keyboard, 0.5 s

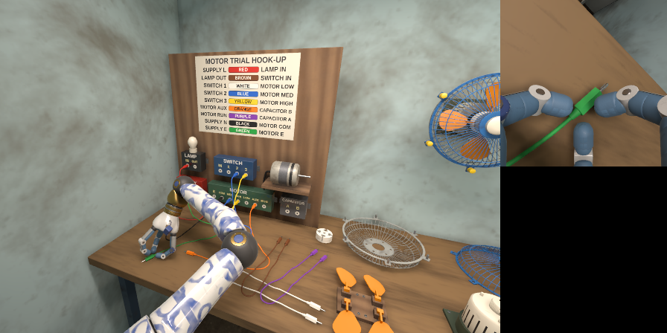R -319 536 611, -37 83 -43, -92 -27 27, 22, tips 0 -19 133, 16 9 133, -16 9 133. Base. Camera 547, 1 33 94, 100 -2 0

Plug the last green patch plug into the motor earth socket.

> a1 f8 s1 x10 thumb 0 6 0 index -4 -3 0 middle 3 -2 0
